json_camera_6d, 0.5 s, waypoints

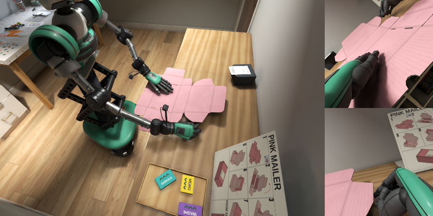R 181 88 887, 71 -10 70, 69 29 -66, 0, tips 21 44 80, 17 48 125, 6 44 74, -10 40 66, -22 39 60. L -28 -104 1138, 26 70 67, -78 -26 57, 31, tips 55 -104 74, 27 -145 96, 4 -156 99, -17 -146 96, -40 -123 85. Base. Camera 1591, -6 -61 -79
{"right": {"position": [0.181, 0.088, 0.887], "rotation": [0.137, -0.952, -0.274, 0.689, 0.290, -0.664], "gripper": 0.000, "thumb": [0.021, 0.044, 0.080], "index": [0.017, 0.048, 0.125], "middle": [0.006, 0.044, 0.074], "ring": [-0.010, 0.040, 0.066], "little": [-0.022, 0.039, 0.060]}, "left": {"position": [-0.028, -0.104, 1.138], "rotation": [-0.567, 0.670, -0.479, -0.782, -0.256, 0.569], "gripper": 0.031, "thumb": [0.055, -0.104, 0.074], "index": [0.027, -0.145, 0.096], "middle": [0.004, -0.156, 0.099], "ring": [-0.017, -0.146, 0.096], "little": [-0.040, -0.123, 0.085]}, "base": [0.000, 0.000, 0.000]}

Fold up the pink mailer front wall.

{"right": {"position": [0.148, 0.035, 0.867], "rotation": [0.070, -0.877, -0.476, 0.723, 0.373, -0.581], "gripper": 0.000, "thumb": [0.021, 0.045, 0.080], "index": [0.017, 0.047, 0.125], "middle": [0.006, 0.044, 0.074], "ring": [-0.010, 0.041, 0.066], "little": [-0.022, 0.039, 0.059]}, "left": {"position": [-0.030, -0.100, 1.147], "rotation": [-0.567, 0.670, -0.478, -0.792, -0.286, 0.539], "gripper": 0.016, "thumb": [0.055, -0.104, 0.074], "index": [0.027, -0.140, 0.100], "middle": [0.005, -0.147, 0.109], "ring": [-0.018, -0.143, 0.099], "little": [-0.040, -0.122, 0.086]}, "base": [0.000, 0.000, 0.000]}
